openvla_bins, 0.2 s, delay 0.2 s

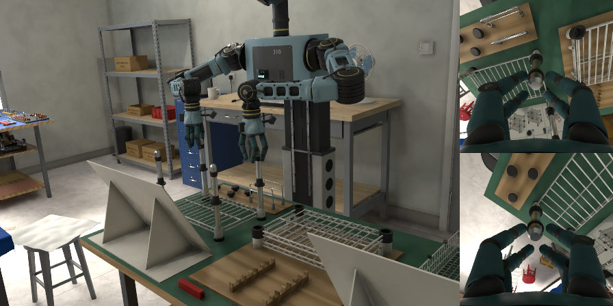R -131 -34 1662, 7 96 26, -15 27 -95, 28, tips 19 -22 131, 19 22 131, -19 12 128, -19 -11 128. L 80 12 1438, 7 96 27, 46 21 -86, 27, tips 19 22 131, 19 -21 131, -19 -21 131, -19 21 131. Base. Camera 627, -7 -96 -26

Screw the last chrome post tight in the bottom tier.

132 129 123 121 41 104 62 128 128 128 128 128 128 128 129 128 128 127 128 134 128 127 122 40 104 63 128 128 128 128 128 128 128 128 128 128 128 128 128 128 128
